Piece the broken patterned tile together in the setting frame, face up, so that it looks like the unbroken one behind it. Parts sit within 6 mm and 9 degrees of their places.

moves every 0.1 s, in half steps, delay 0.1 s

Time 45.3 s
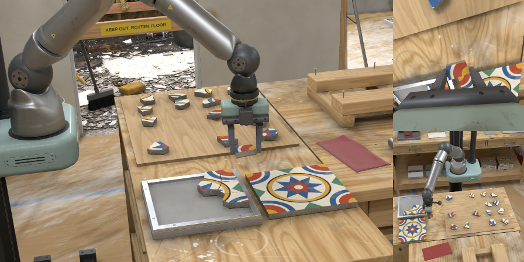C522 R523665616500600500600500501053e452558648

R485498377498510500500
R485498377498510500500
R485498379500508500500
R487498379500508500500
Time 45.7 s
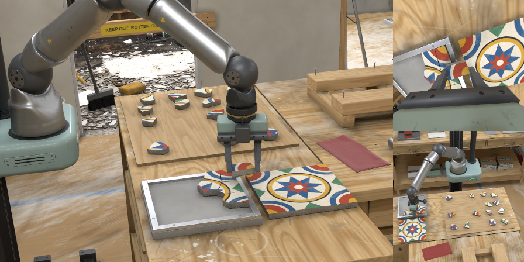C522 R519664589500600500600500494053e451564634

R486500383500510500500
R488502401e503548452
R491504422498504498500e503540462
R495506449e504530474
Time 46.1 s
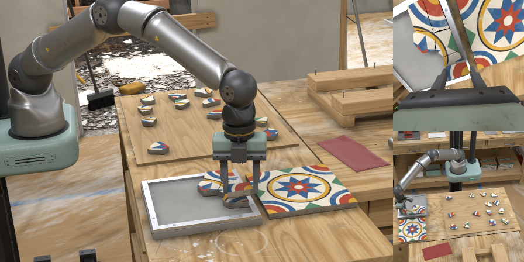C522 R516664565500600500599500489053e451575621

R496508469
R498506488500500500500
hold
hold
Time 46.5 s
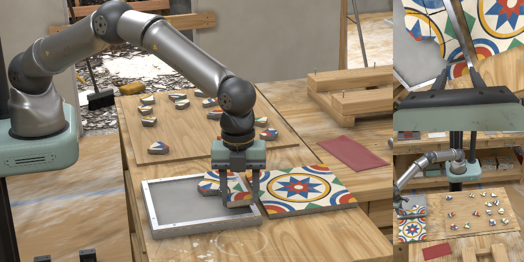C522 R515666559500600500599500488053e451580617

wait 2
R500506500
R500512500
R500516500
R500516502
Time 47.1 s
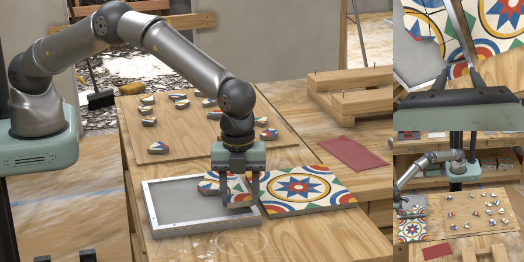C522 R515667559500600500599500488053e452580617

R497514504
R495510505
R495508503
R498508500
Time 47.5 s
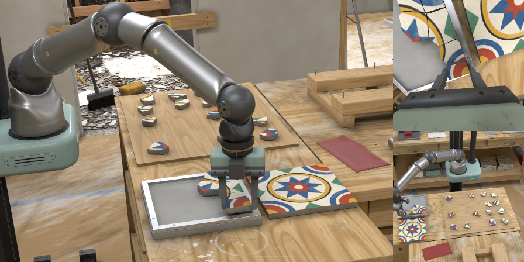C522 R515670560500600500599500488053e452580617

R502508498
R506508499
hold
hold
